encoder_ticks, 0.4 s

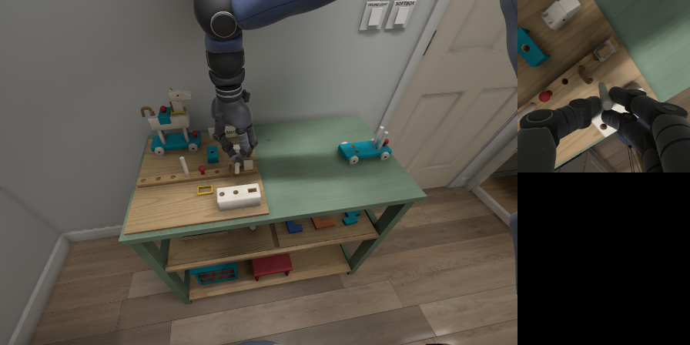R joints 120 16 -109 115 -68 21 -50, 625 55 153, 0 0 -100, -52 -85 0, 2, tips 0 -13 177, 15 15 179, -15 8 176. Torso joints 534. Camera 136 -4 590, 68 -1 -73, -2 -100 0
3409,2227,806,3359,1272,2286,1482,2,0,-13,177,15,15,179,-15,8,176,534

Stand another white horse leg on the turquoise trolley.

3430,2325,758,3365,1258,2290,1375,0,0,-8,175,15,7,176,-15,8,176,533
